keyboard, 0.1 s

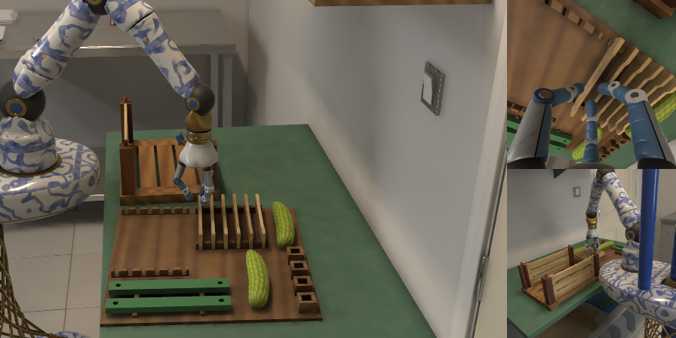R -115 852 1621, -1 100 0, 100 1 8, 26, tips 0 -21 146, 18 10 146, -18 11 146. Base. Camera 956, 1 43 90, 100 -2 0

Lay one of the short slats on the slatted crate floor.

> d1 f1 s2
